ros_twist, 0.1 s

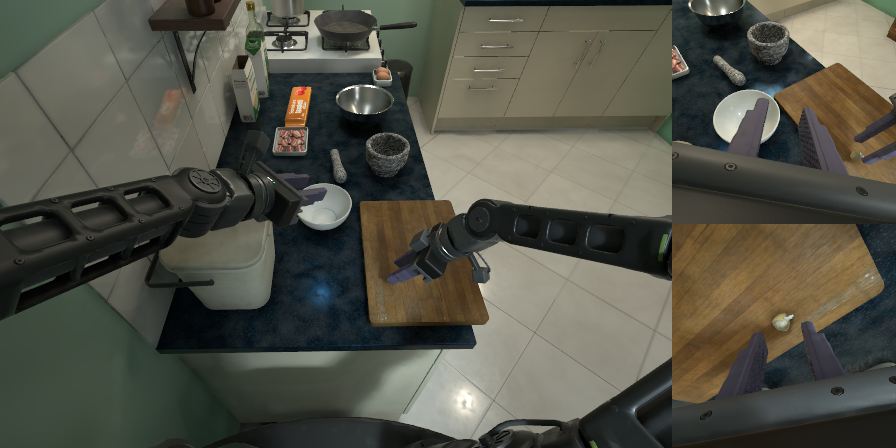R 468 -145 62, 21 46 -87, -87 48 5, 38. L 518 37 269, 68 -49 -55, -66 -73 -16, 33. Camera 50 -2 704, 66 -1 -75, -2 -100 0

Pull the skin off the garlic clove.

right_twist: {linear: {x: 0.018, y: 0.035, z: -0.059}, angular: {x: 0.00, y: 0.00, z: -0.03}}
right_gripper: {position: 0.031}
left_twist: {linear: {x: 0.000, y: 0.000, z: 0.000}, angular: {x: 0.00, y: 0.00, z: 0.00}}
left_gripper: {position: 0.034}
